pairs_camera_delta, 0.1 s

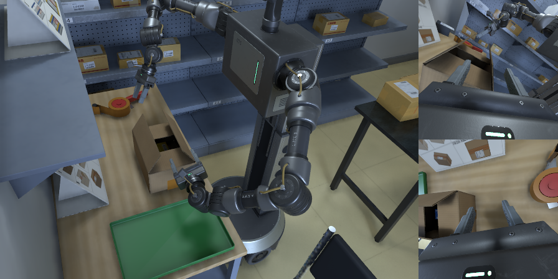R -326 -191 1533, -39 89 24, -55 -44 71, 60. L -101 68 1264, -37 -65 66, 90 -43 7, 76. Base. Camera 1123, 6 -73 -68

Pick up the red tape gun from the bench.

R: position x=-11 y=-23 z=+58 rotation rx=-2.1 ry=-4.4 rz=+3.0 | L: position x=-14 y=-5 z=-15 rotation rx=+1.9 ry=-9.8 rz=+7.6 grip=+34 | base forward=+0 left=+0 turn_left=+0.0
